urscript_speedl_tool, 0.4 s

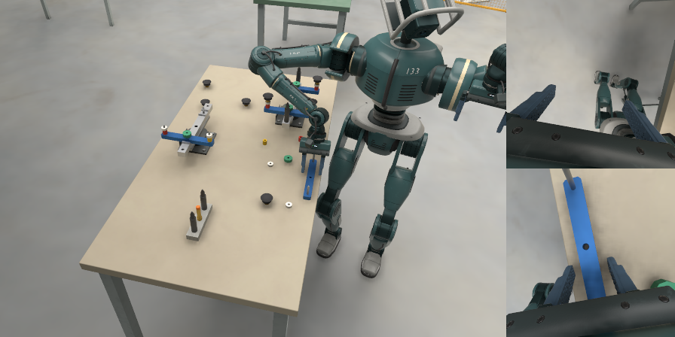R 227 1048 1150, -7 94 -34, -98 1 21, 54. L 678 721 1010, 0 100 0, -87 0 49, 110. Base. Camera 1065, 0 67 74, 100 -1 0

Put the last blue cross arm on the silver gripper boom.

speedl(in_tool([0.002, 0.000, 0.001, 0.00, 0.00, 0.00]), a=5) # right
rq_move(223) # right
speedl(in_tool([0.000, 0.000, 0.000, 0.00, 0.00, 0.00]), a=5) # left
rq_move(0) # left
set_base([0.000, 0.000, 0.000])
